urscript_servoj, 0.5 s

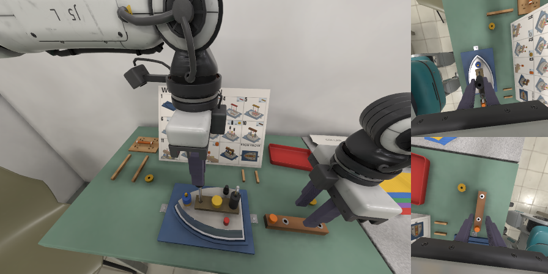R joints 99 59 -86 132 -79 96 -17, 328 -216 92, 0 0 -100, -100 -1 0, 36. L joints 122 23 -91 110 -59 90 -3, 333 46 195, 0 0 -100, 100 1 0, 23. Torso joints 264. Base. Camera 155 10 444, 77 9 -63, 12 -99 0
servoj([1.7229, 1.0305, -1.4953, 2.3039, -1.3783, 1.6691, -0.2940]) # right
rq_move(183) # right
servoj([2.1212, 0.4065, -1.5956, 1.9263, -1.0293, 1.5758, -0.0489]) # left
rq_move(210) # left
set_torso([0.264])
set_base([0.000, 0.000, 0.0000])

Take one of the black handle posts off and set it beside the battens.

servoj([1.9149, 0.7431, -1.3973, 2.1241, -1.1349, 1.7731, -0.1319]) # right
servoj([2.0881, 0.6434, -1.6064, 1.8681, -1.0911, 1.7120, -0.3125]) # left
rq_move(255) # left
set_torso([0.263])
